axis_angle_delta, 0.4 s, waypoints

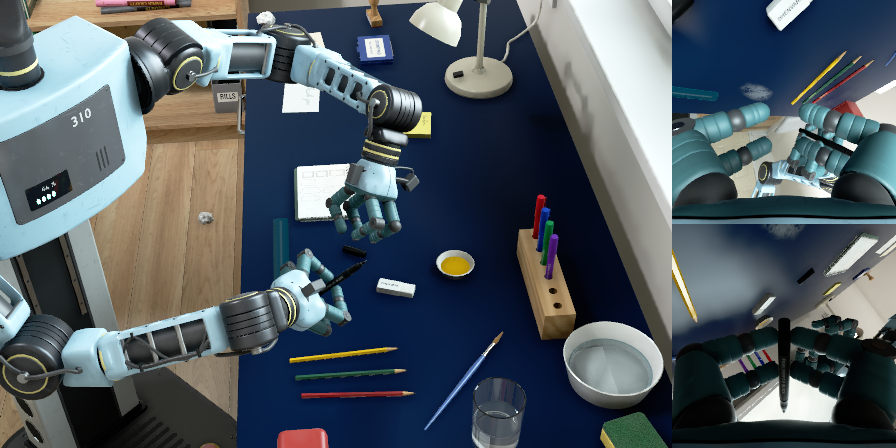R 429 206 106, -15 86 -48, -82 16 55, 7, tips 19 -11 109, 19 12 109, -19 12 109, -19 -11 109. L 396 304 110, 12 -59 -80, 95 -17 27, 22, tips 19 19 109, 19 -19 109, -19 -19 109, -19 19 109. Camera 1162 -536 1150, -52 54 -66, 74 67 -4

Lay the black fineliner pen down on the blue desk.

right position: -0.3 -0.1 -0.7; rotation: -0.82 0.27 -0.50 9.4; gripper: 0.0; thumb: 0.0 0.1 -0.1; index: 0.0 -0.3 -0.2; middle: 0.0 -0.3 -0.2; ring: 0.0 0.3 -0.2
left position: -1.5 2.0 -1.8; rotation: 0.60 -0.32 -0.73 20.9; gripper: 2.2; thumb: 0.0 0.0 0.0; index: 0.0 0.1 0.0; middle: 0.0 -0.1 -0.1; ring: 0.0 0.0 0.0
